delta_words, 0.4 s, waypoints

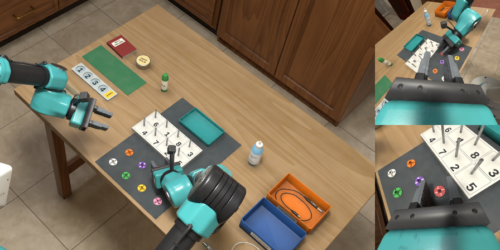R 54 1515 976, -30 50 81, 94 0 35, 38. L -127 1321 1003, 94 33 -10, -21 33 -92, 31. Camera 1549, 8 79 60, 100 -10 0

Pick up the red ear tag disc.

R down 13 away 1 tipaway 0 L right 0 tipaway 0
